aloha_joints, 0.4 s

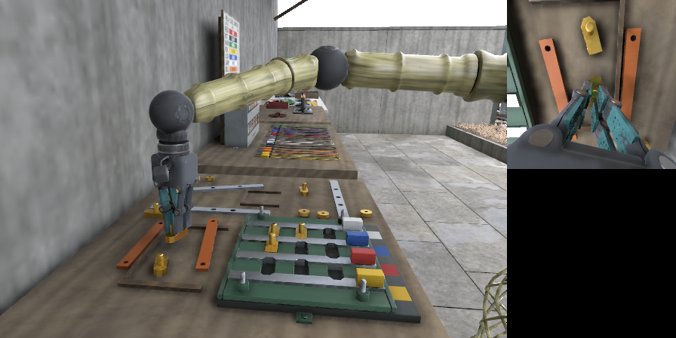R joints 95 18 72 58 103 79 -19, 970 -88 57, 0 0 -100, 84 -54 0, 11. Torso joints 648. Base. Camera 907 664 373, -13 -96 -26, -99 13 1
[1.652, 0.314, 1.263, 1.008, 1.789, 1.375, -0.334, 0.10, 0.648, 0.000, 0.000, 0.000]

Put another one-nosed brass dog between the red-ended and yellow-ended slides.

[1.736, 0.355, 1.263, 1.228, 1.796, 1.413, -0.223, 0.00, 0.648, 0.000, 0.000, 0.000]
